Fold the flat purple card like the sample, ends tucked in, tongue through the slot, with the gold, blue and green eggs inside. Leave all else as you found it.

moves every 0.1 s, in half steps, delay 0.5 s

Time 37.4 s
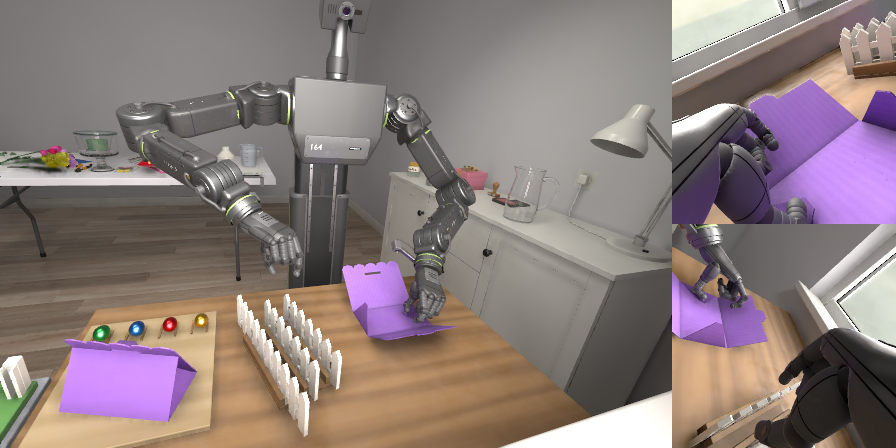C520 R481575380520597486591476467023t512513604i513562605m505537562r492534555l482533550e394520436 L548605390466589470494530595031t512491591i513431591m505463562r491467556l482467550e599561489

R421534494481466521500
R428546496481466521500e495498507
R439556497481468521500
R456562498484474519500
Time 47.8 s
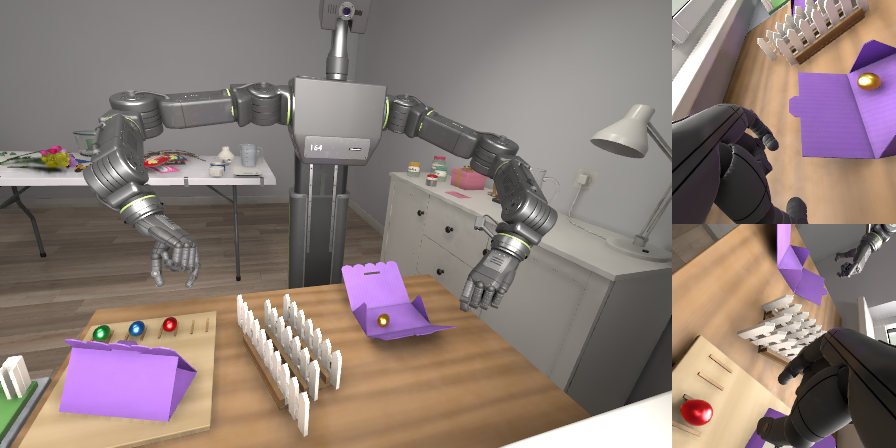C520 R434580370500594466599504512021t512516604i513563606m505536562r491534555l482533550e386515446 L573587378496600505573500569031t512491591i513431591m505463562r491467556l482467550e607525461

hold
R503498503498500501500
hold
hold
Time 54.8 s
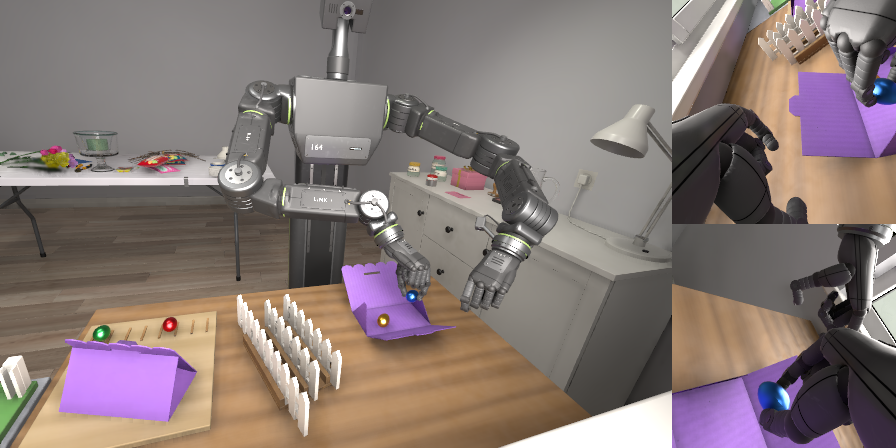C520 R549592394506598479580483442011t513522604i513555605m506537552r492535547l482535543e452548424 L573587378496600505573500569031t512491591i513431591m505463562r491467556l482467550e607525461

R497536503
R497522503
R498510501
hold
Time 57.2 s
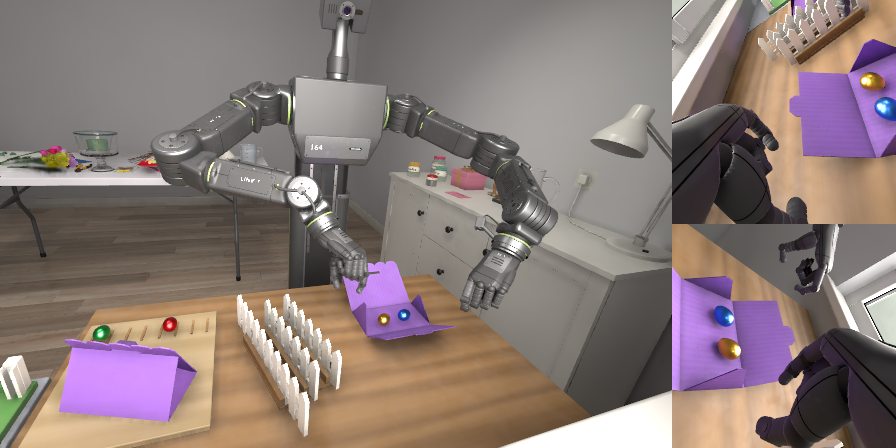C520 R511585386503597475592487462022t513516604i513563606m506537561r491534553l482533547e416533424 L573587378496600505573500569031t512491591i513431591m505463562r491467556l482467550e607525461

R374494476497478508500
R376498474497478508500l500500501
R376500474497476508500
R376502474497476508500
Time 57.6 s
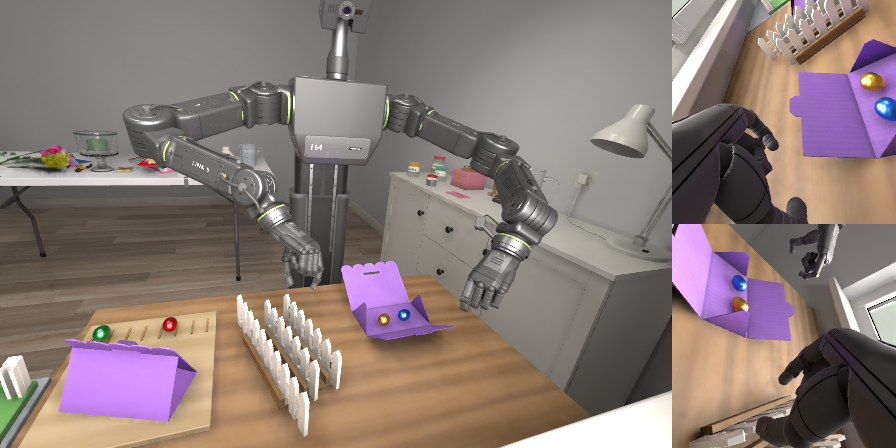C520 R488582381502596474597491476021t513516604i513563606m506536562r492534555l482533548e401520430 L573587378496600505573500569031t512491591i513431591m505463562r491467556l482467550e607525461

R377504476497476508500
R377508476497478508500
R377510476495478510500
R377514476495476510500e503502495
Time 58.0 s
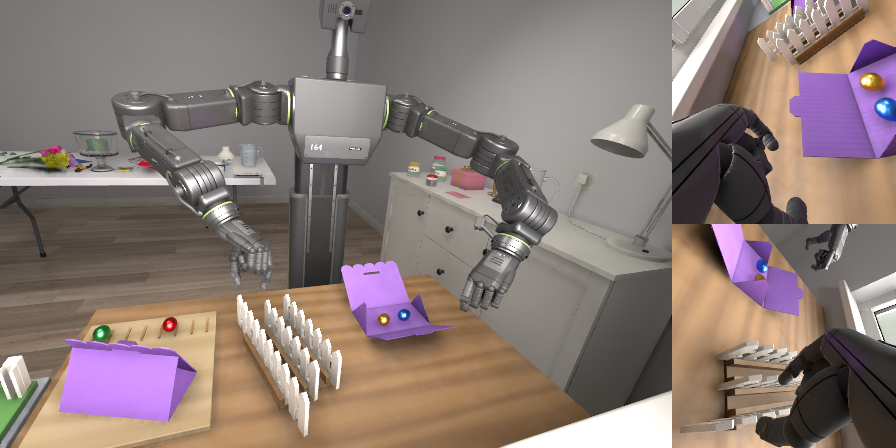C520 R465581376501596472599496490021t513516604i513563606m506536562r492534556l482533549e391515438 L573587378496600505573500569031t512491591i513431591m505463562r491467556l482467550e606525461

R377520476495476510500
R380526476495476510500
R384532478497478508500
R404540482497482508500
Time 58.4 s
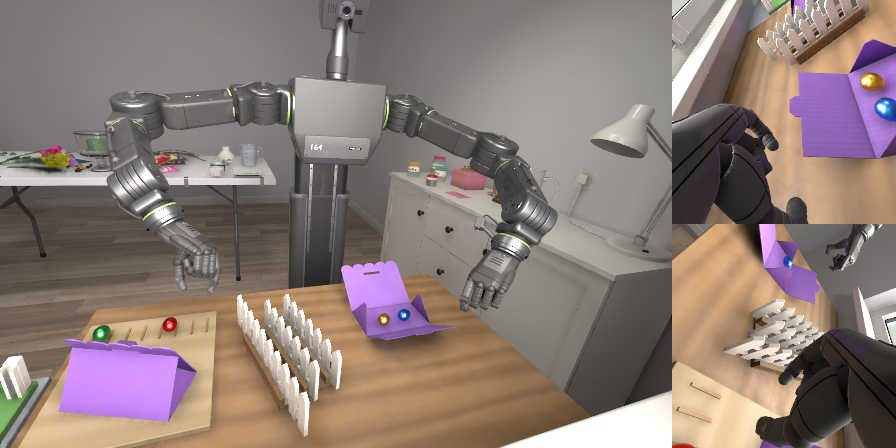C520 R440582371501595470600501506021t513516604i513563606m506536562r492534556l482533550e387515444 L573587378496600505573500569031t512491591i513431591m505463562r491467556l482467550e606525461

R429544487498486507500
R461532494498492507500
R483514499
hold
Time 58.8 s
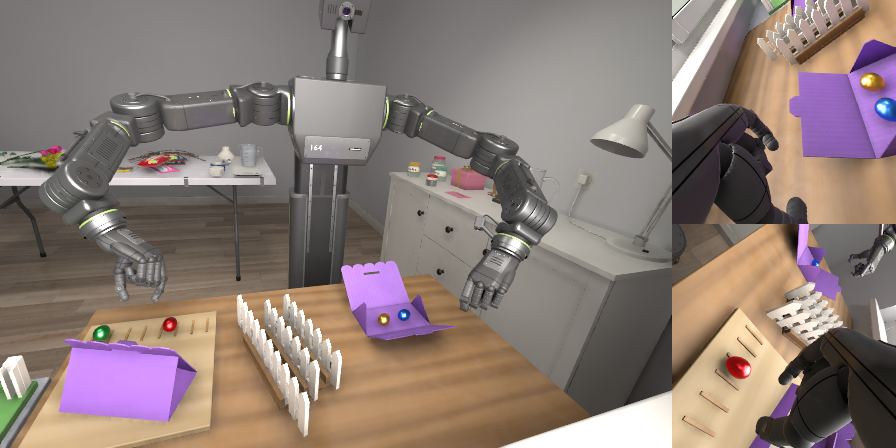C520 R417586366501595467598506521021t513516604i513563606m506536562r492534556l482533550e390518441 L573587378496600505573500569031t512491591i513431591m505463562r491467556l482467550e607525461

hold
hold
hold
hold
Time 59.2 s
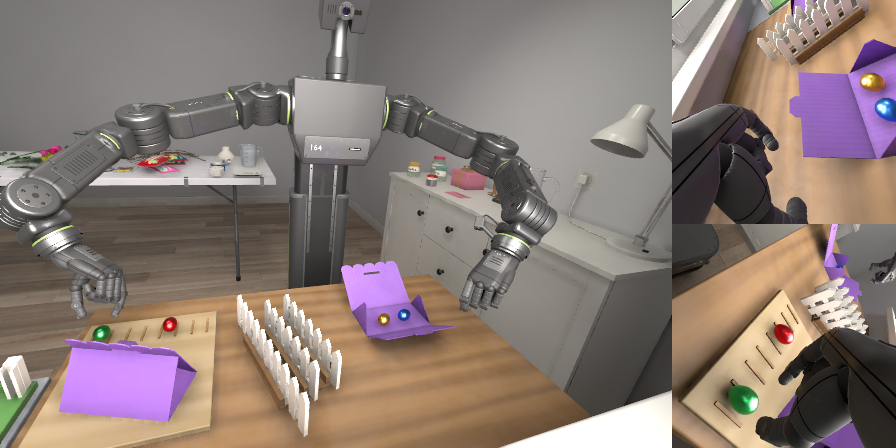C520 R406592363502594467596508528021t513516604i513563606m506536562r492534556l482533550e394522437 L573587378496600505573500569031t512491591i513431591m505463562r491467556l482467550e607525461

R504498502
R507498502
hold
hold
hold
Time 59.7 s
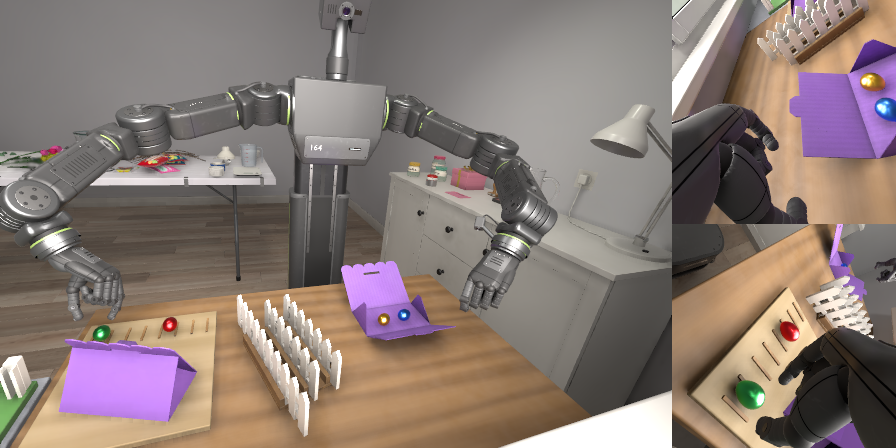C520 R405593363500594466595510528021t513516604i513563606m506536562r492534556l482533550e394522437 L573587378496600505573500569031t512491591i513431591m505463562r491467556l482467550e607525461

R501510504500504500500
R500524506499508498500
R501534504497510500500
R501534504497510500500
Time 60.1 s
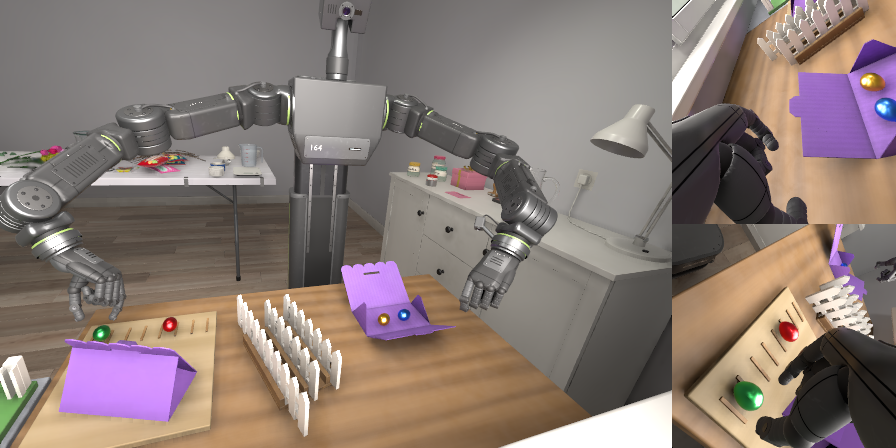C520 R405593363500594466595510528021t513516604i513563606m506536562r492534556l482533550e394522437 L573587378496600505573500569031t512491591i513431591m505463562r491467556l482467550e607525461

R501528504
R500518503
R501508502
hold
hold
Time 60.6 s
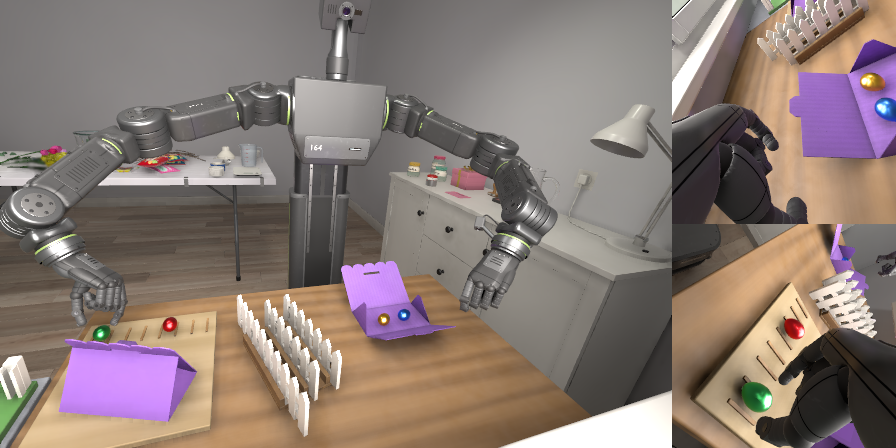C520 R405597363499594466596510525021t513516604i513563606m506536562r492534556l482533550e395524437 L573587378496600505573500569031t512491591i513431591m505463562r491467556l482467550e607525461

hold
hold
hold
hold
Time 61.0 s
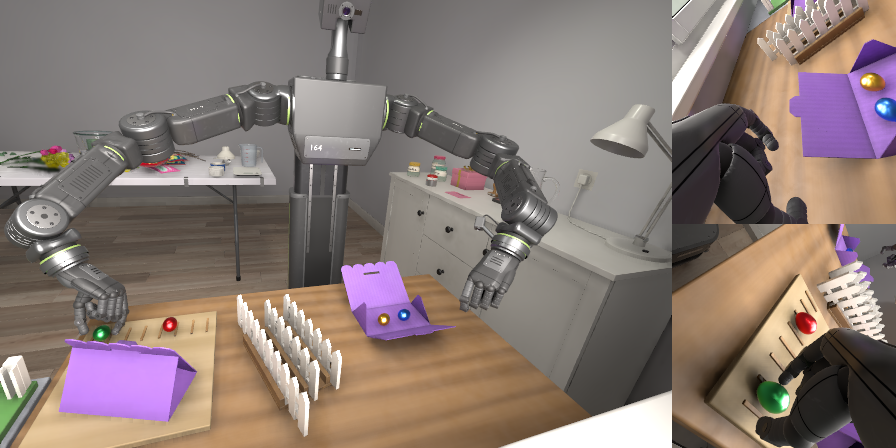C520 R405601363498594465597510522021t513516604i513563606m506536562r492534556l482533550e396526437 L573587378496600505573500569031t512491591i513431591m505463562r491467556l482467550e607525461

hold
R501498504t500505500i500494500
hold
R501500504i500494500
Rt499504500i500494500
R501500502i500494500
R504494505t500504500
R520474517t501503499i501495498
R539456533499502498500t501508498i501491497m500500498r500500498l501500498e456456538
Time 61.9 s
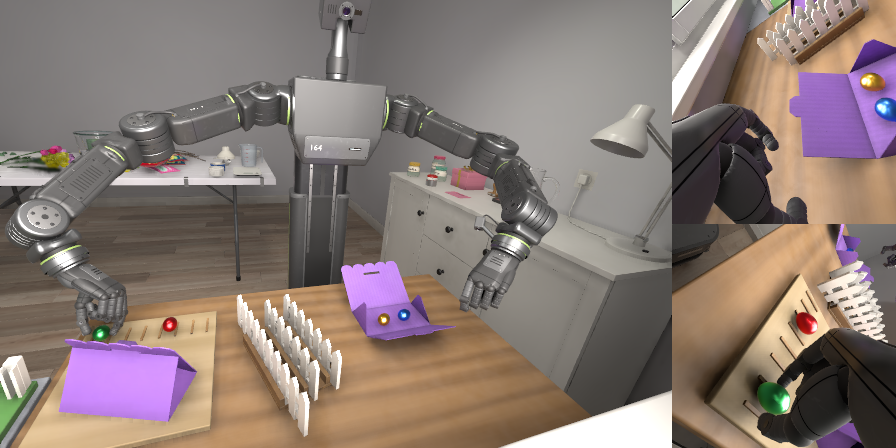C520 R405601364498594465597510522015t513520604i513558606m506536562r492534556l482533550e395526437 L573587378496600505573500569031t512491591i513431591m505463562r491467556l482467550e607525461

R564448553500504497500t501509498m500500497
R586454566500504494500t501510498i501491498r500500497
R602464571500504494500m500500497l501500498
R608472568500506494500m500500497r500500498
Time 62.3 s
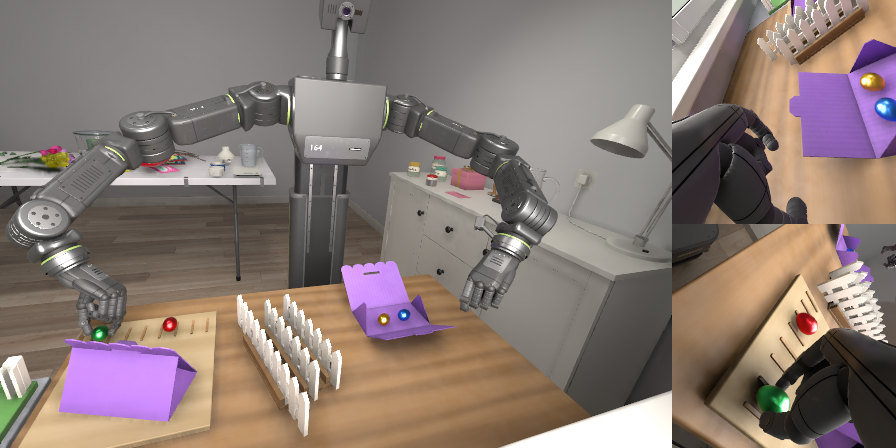C520 R406601364498594465597510522012t512521605i512555606m506536562r492534556l482533550e395526437 L573587378496600505573500569031t512491591i513431591m505463562r491467556l482467550e607525461

R613478564502506493500r500500498l500500498
R616482562502504493500m500500497r500500498l500500498
R619484559502504493500
R620486555500504494500m500500497r500500498l500500498
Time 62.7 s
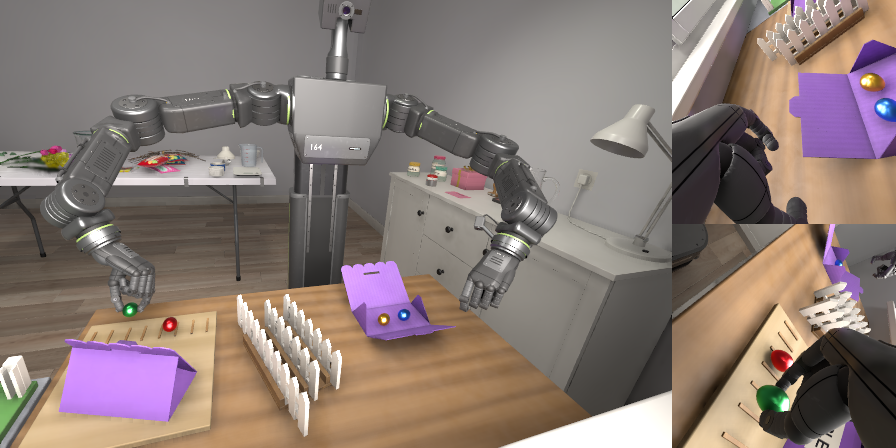C520 R417593373499594465598509520011t513522604i513554605m506536559r492534553l482533548e387518445 L573587378496600505573500569031t512491591i513431591m505463562r491467556l482467550e606525461

R621488549500506494500e515504474
R623490545502506493500
R623492540502506493500m500501499r500501498l500501499
R626494537502504493500
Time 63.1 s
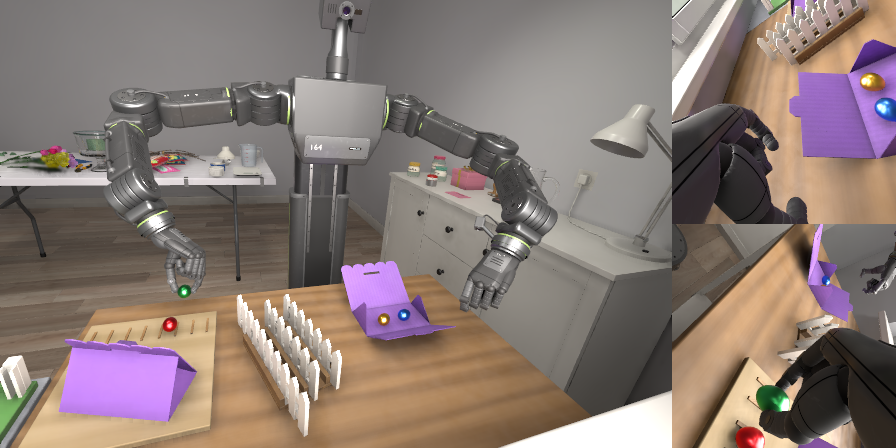C520 R440589385500594466599505516011t513522604i513554606m506536555r492534551l482533545e383514451 L573587378496600505573500569031t512491591i513431591m505463562r491467556l482467550e606525461

R627494531500504494500
R627496529500506494500
R626496524500506494500
R627498520499506493500r499501499l500501499
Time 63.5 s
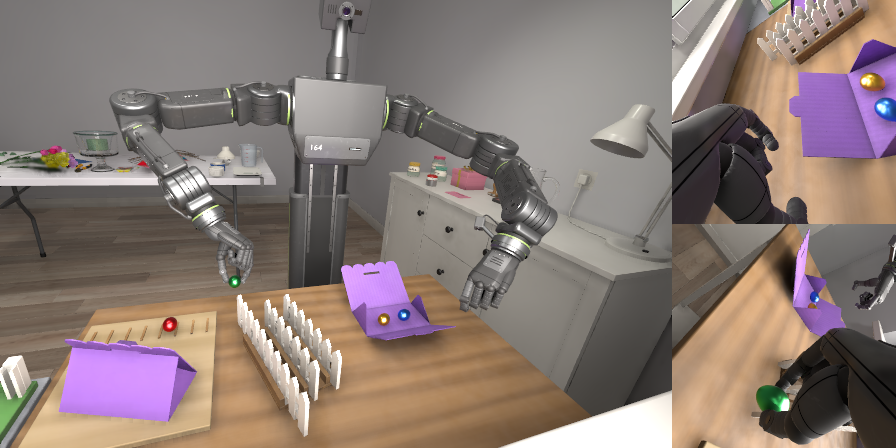C520 R462588393502594467599502512011t513522604i513554606m506537553r492534549l482533544e386515446 L573587378496600505573500569031t512491591i513431591m505463562r491467556l482467550e606525461

R628500514499506493500
R627500510500506494500
R626502506500506494500
R628504502500506494500
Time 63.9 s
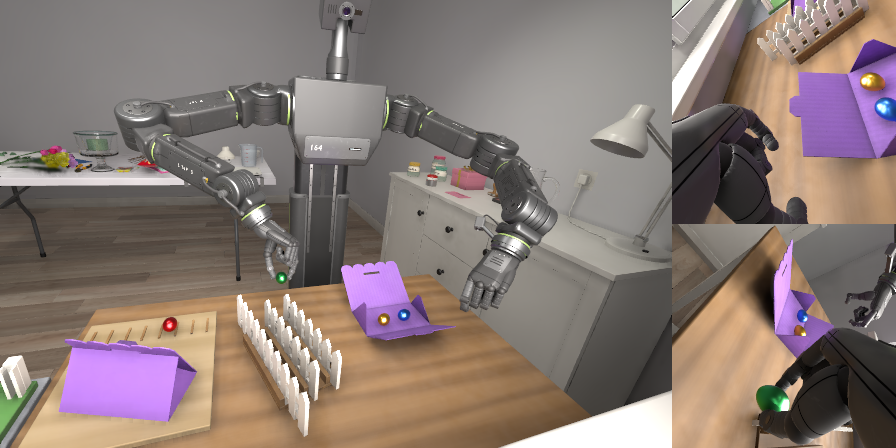C520 R482587398504594467600500510011t513522604i513554606m506537553r492535548l482534543e392520438 L573587378496600505573500569031t512491591i513431591m505463562r491467556l482467550e606525461

R627508495500506494500
R623510490500506494500e613534469
R606516489
R585520488499504496500
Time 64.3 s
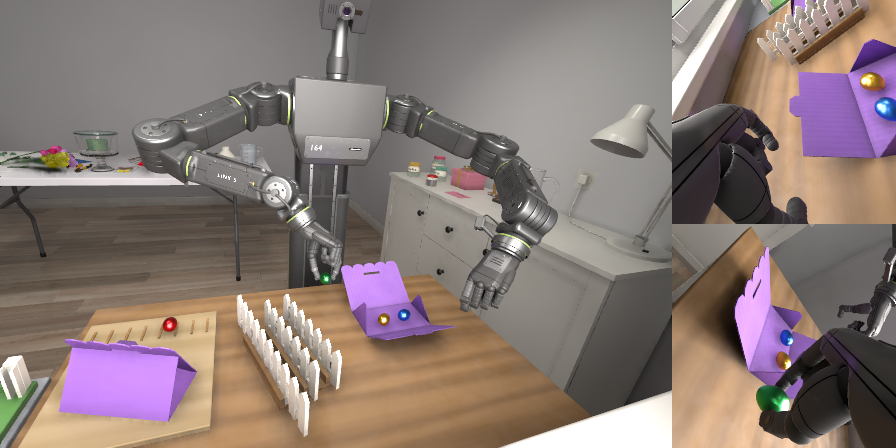C520 R505587400506594467600496506011t513522604i513554606m506537553r491535547l482535542e407529428 L573587378496600505573500569031t512491591i513431591m505463562r491467556l482467550e607525461

R550516491
hold
R502502499
hold
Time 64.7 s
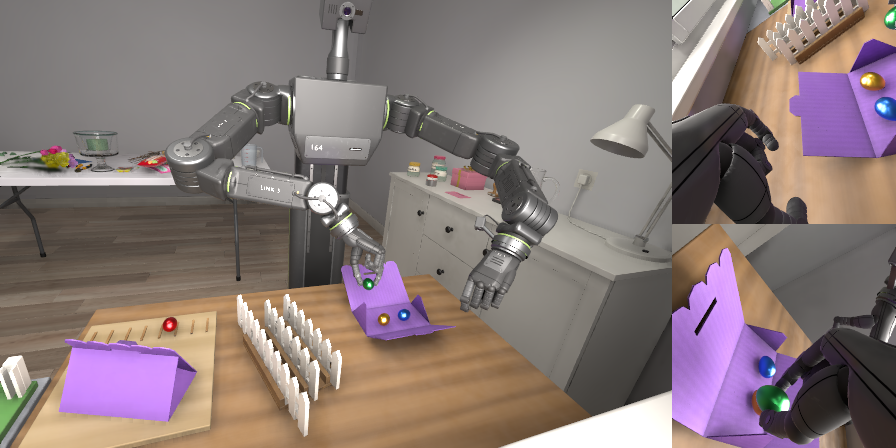C520 R528589399507594468600493503011t513522604i513554606m506537553r491535547l482535542e427537421 L573587378496600505573500569031t512491591i513431591m505463562r491467556l482467550e607525461

hold
hold
hold
R496500501
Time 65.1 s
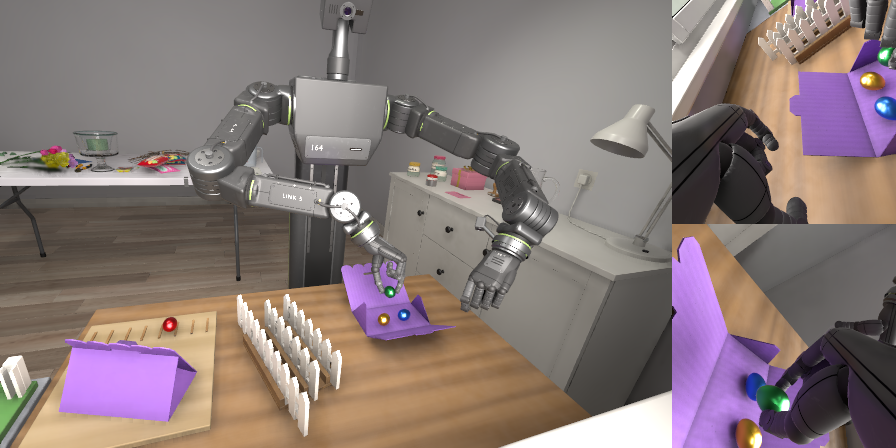C520 R537591397508594468600492501011t513522604i513554606m506537553r491535547l482535542e438540420 L573587378496600505573500569031t512491591i513431591m505463562r491467556l482467550e607525461

R494502500
hold
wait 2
R498524501
R497546503
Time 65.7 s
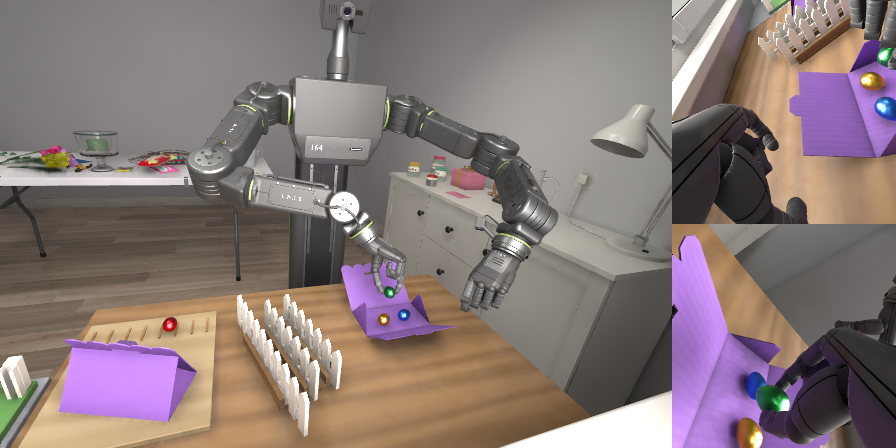C520 R537592397508594467600492501011t513522604i513554606m506537553r491535547l482535542e437540420 L573587378496600505573500569031t512491591i513431591m505463562r491467556l482467550e607525461

R497556503
R498550504
R498536504
R497524503
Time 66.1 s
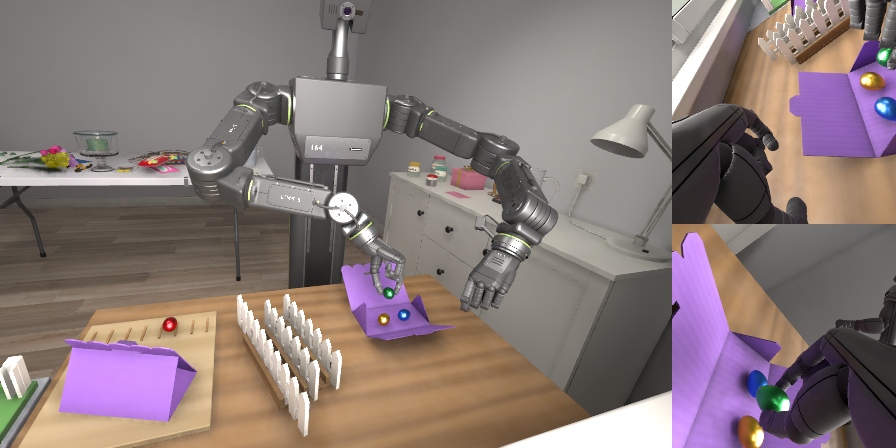C520 R537592397508594467600492501011t513522604i513554606m506537553r491535547l482535542e437541420 L573587378496600505573500569031t512491591i513431591m505463562r491467556l482467550e607525461

R498510501
R498504501
hold
hold
